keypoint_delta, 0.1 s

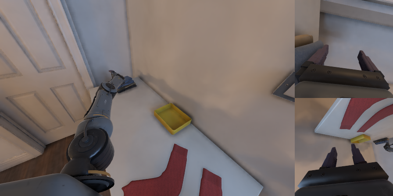R 312 427 -36, 11 57 81, -99 0 13, 46. L -378 455 968, -62 12 77, -8 -99 9, 93. Base. Head 80 38. Camera 599, 0 62 79, 100 0 0

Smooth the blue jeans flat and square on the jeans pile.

R500500500 L499507500500500500500500500 B500500500
